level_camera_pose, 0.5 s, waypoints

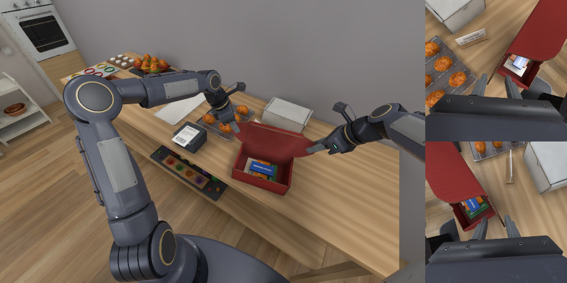R 360 483 402, -33 87 37, 77 1 64, 38. L 90 483 510, 49 87 3, 10 -2 -99, 40. Base. Camera 1527, 0 75 66, 100 0 0
R590621350467587537577501564038 L523621378549587503510498401040 B500500500

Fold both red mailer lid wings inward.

R590621350467587537576501564000 L523621378549587503510498401000
